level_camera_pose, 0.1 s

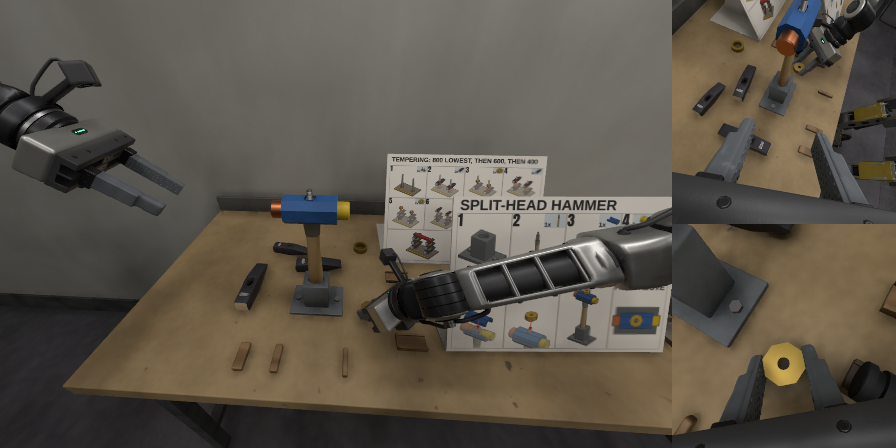R 75 442 301, -36 82 45, 78 0 62, 35. L -258 158 300, 70 70 10, 15 0 -99, 55. Base. Head -12 35. Camera 460, 0 57 82, 100 0 0
R519610325464582545578500562035 L436539325570570510515500401055 B500500500 E500500

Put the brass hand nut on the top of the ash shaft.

R519609325464582545578500562025 E501500
